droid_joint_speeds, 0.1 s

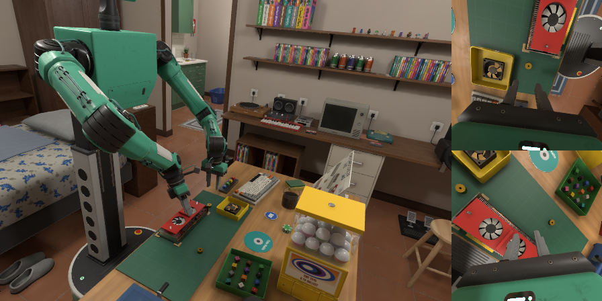R joints 76 20 -130 105 -150 62 64, 492 -84 105, 44 0 -90, 72 -59 35, 32. L joints 30 28 -59 99 39 -92 146, 488 127 113, 1 0 -100, -100 -2 -1, 36. Torso joints 847. Camera 963 -808 773, -38 83 -41, 89 45 8

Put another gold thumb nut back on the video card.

[0.10, 0.10, 0.05, -0.19, 0.49, -0.34, -2.19, 0.71, 0.01, 0.00, 0.00, 0.02, 0.01, -0.02, 0.01, 0.68, -0.009]
